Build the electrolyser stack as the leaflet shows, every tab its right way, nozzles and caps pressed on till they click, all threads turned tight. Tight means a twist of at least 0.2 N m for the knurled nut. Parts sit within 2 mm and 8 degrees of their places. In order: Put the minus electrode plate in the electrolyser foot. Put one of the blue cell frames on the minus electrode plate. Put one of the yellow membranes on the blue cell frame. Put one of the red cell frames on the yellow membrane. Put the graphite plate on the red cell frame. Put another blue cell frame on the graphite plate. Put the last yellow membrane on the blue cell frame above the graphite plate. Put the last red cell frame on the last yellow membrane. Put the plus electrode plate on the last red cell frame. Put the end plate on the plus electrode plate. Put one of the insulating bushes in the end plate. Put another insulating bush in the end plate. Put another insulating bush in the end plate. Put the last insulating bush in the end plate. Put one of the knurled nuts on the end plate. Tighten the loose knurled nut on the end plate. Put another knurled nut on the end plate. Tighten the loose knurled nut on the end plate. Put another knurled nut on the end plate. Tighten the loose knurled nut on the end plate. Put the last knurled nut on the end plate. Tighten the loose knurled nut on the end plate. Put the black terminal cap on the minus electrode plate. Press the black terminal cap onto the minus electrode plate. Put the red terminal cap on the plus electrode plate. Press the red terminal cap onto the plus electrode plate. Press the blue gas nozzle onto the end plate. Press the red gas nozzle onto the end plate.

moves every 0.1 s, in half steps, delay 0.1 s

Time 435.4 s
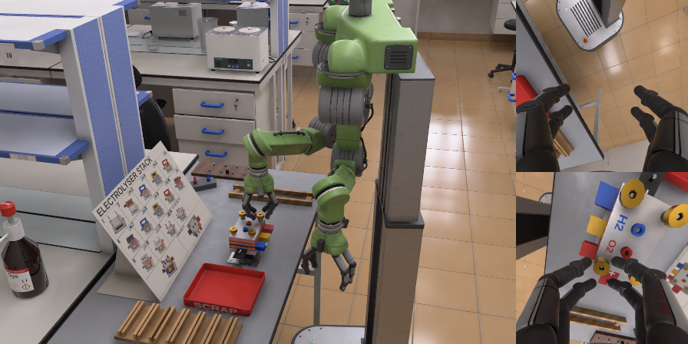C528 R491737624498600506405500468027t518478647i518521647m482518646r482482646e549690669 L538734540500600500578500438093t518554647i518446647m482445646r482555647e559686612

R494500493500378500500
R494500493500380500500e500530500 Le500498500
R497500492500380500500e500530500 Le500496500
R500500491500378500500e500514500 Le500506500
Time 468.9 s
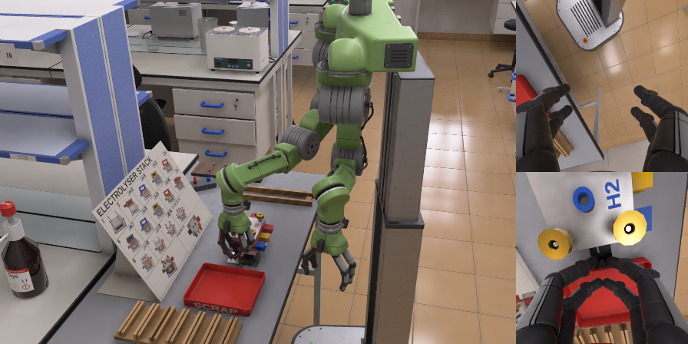C528 R474748587500600500590500456011t519487646i518515647m482508646r482493646e526685643 L537734540500600500578500438093t518554647i518446647m482445646r482555647e559685613

Rt500495500i500504500m500506500r500494500
Rm500507500r500492500
Rt500499500i500501500m500507501r500492501
hold
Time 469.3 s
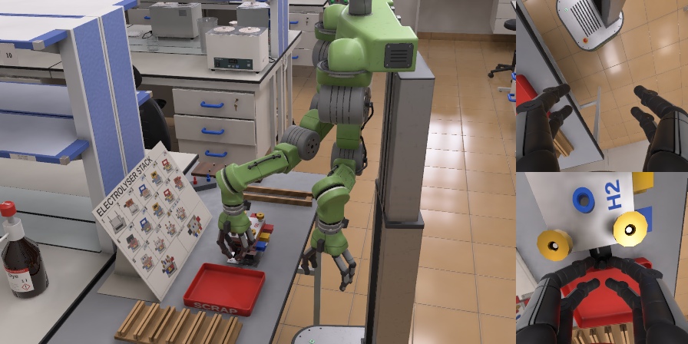C528 R474748587500600500590500456020t519482646i518518647m482513646r482487646e526685643 L537734540500600500578500438093t518554647i518446647m482445646r482555647e559685613

R501496503
R501490503
R502482501m500501500r500499500
R502478501
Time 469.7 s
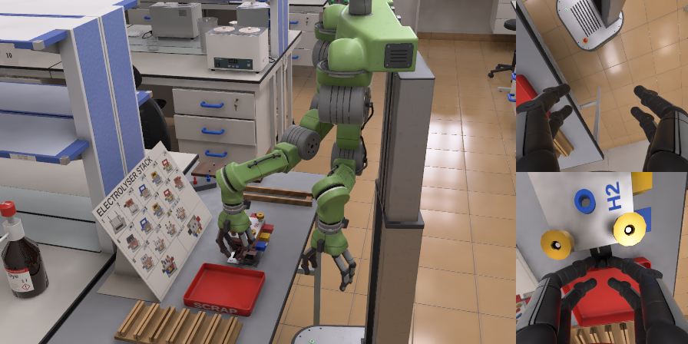C528 R473747587500600500590500456018t519483646i518517646m482516647r482484647e526685643 L537734540500600500578500438093t518554647i518446647m482445646r482555647e559685613

R504480502498500499500e500502500 Le500498500
R504486502
R502494501
hold
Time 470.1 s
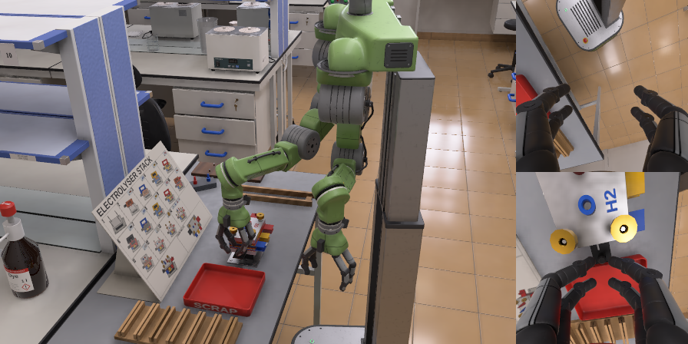C528 R474744587500600499590500456018t519483646i518517646m482517647r482483647e526685644 L537734540500600500578500438093t518554647i518446647m482445646r482555647e559684613

hold
Rt500502500i500498500m500497500r500503500
R503498499502500501500t500504500i500495500m500495500r500505500
Rt500504500m500495500r500505500
R502498501t500504500i500495500m500495500r500505500
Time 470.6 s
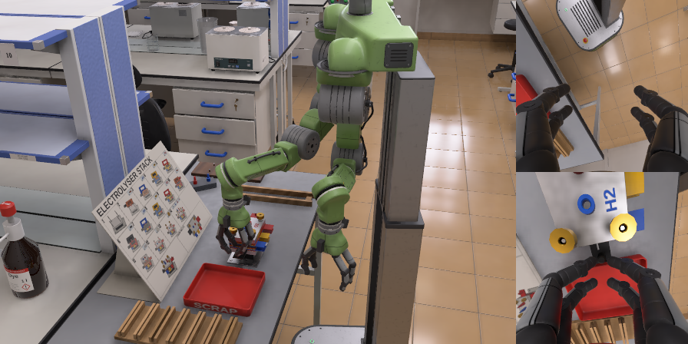C528 R474744586500600500590500456013t519486646i518515647m482514647r482486647e526685643 L537734540500600500578500438093t518554647i518446647m482445646r482555647e559685613

R501500503t500504500i500495500m500495500r500505500
R501502503t500504500i500495500m500495500r500505500
R502506501t500504500i500495500m500495500r500505500
R502508501t500504500i500495500m500495500r500505500
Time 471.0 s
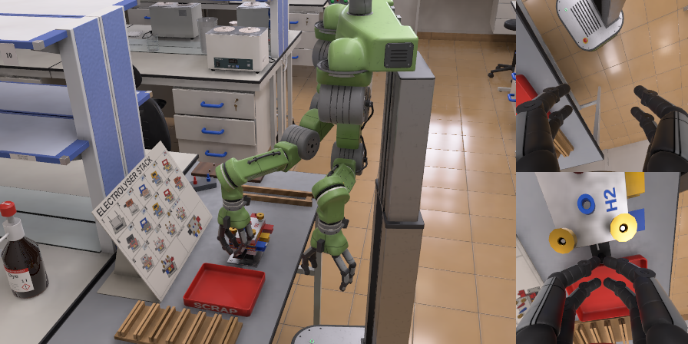C528 R474744587500600500590500456002t519491646i518509647m482508647r482492647e526685643 L537734540500600500578500438093t518554647i518446647m482445646r482555647e559685613

R502510501t500504500i500496500
R502510501t500502499i500496498m500495498r500505498
R501510503t500504497i500491495m500491495r500509495
R503512503
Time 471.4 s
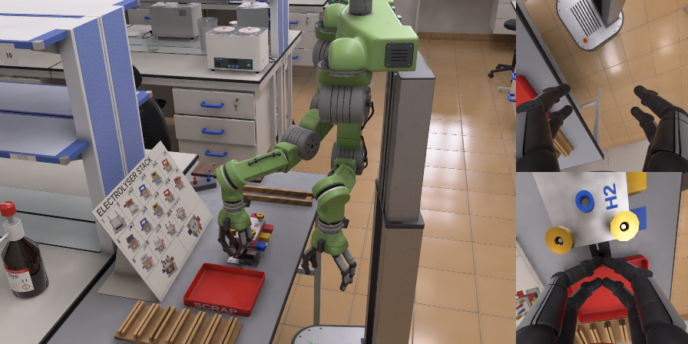C528 R474745586500600500590500455000t519493646i518508647m482506647r482494647e526685643 L538734540500600500578500438093t518554647i518446647m482445646r482555647e559684613

Ri500490496m500491495r500509495
Rt499505498i500489495m500490495r500510495
R501502503t499506498i500488495m500489495r500511495
R501496503t499507497i500486494m500487494r500512494
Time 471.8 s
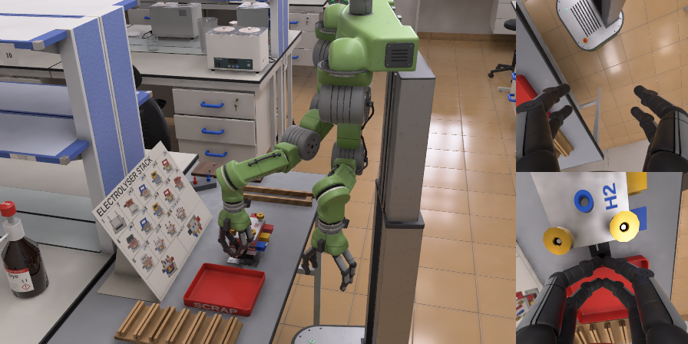C528 R474746586500600500590500455000t519493645i518508646m482506646r482494646e526685643 L538734540500600500578500438093t518554647i518446647m482445646r482555647e559685613

R501488503
R501484503
R501488503t500504499i500491496m500490496r500510496
R502494501t500505498i500490495m500489495r500511495
